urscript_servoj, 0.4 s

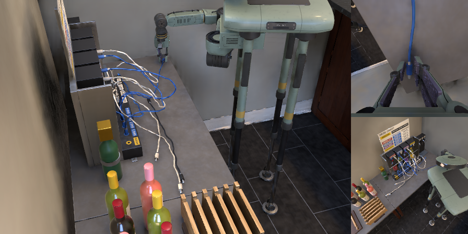R joints 100 97 -86 117 96 -91 108, 552 -295 806, 0 -4 -100, 100 -1 0, 21. Torso joints 581. Base. Camera 247 1654 1924, 10 -78 -62, -99 -10 -3
servoj([1.7437, 1.6906, -1.5050, 2.0397, 1.6695, -1.5909, 1.8799])
rq_move(210)
set_torso([0.581])
set_base([0.000, 0.000, 0.0000])

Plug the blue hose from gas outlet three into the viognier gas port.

servoj([1.7438, 1.6827, -1.5137, 2.0415, 1.6582, -1.5859, 1.8806])
rq_move(255)
